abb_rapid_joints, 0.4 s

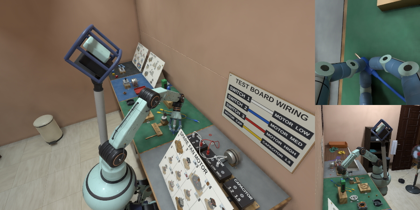R joints -31 39 78 -20 93 -24, 394 168 14, -37 -54 -76, 33 69 -65, 9, tips 0 -12 143, 12 5 144, -12 3 143. Torso joints 157. Base. Camera 101 -639 899, 18 78 -59, 95 -29 -9
MoveAbsJ [-30.8,39.1,77.8,-20.5,92.7,-23.6], vmax, fine, tool0;
g_MoveTo 8.7;
Set_thumb [0.0,-11.7,142.9];
Set_index [11.9,4.7,143.5];
Set_middle [-12.0,3.3,142.6];
Set_torso [156.6];
Set_base [0.0,0.0,0.0];

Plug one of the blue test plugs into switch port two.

MoveAbsJ [-30.8,38.9,77.8,-20.4,92.9,-23.7], vmax, fine, tool0;
g_MoveTo 0.0;
Set_thumb [0.0,-7.9,141.2];
Set_index [0.4,0.8,137.5];
Set_middle [-1.2,0.5,137.6];
Set_base [0.1,0.0,0.0];
